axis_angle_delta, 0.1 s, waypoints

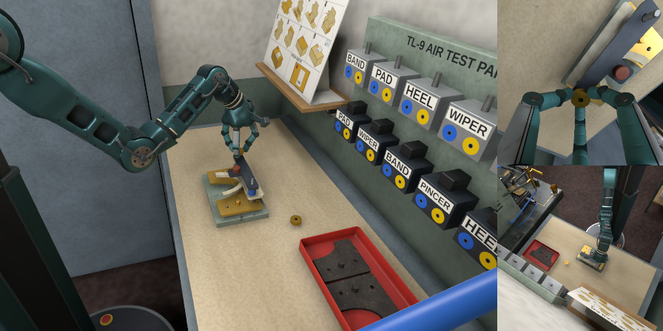R 441 347 133, 0 0 -100, -89 -46 0, 25, tips 0 -21 151, 19 11 152, -18 10 152. Base. Camera 519 -482 655, -5 82 -57, 100 7 1

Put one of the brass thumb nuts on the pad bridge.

position: 0.0 0.0 -0.6; rotation: 0.00 0.00 -1.00 17.2; gripper: 1.1; thumb: 0.0 0.8 -0.4; index: -1.4 -0.8 -0.7; middle: 1.4 -0.6 -0.6
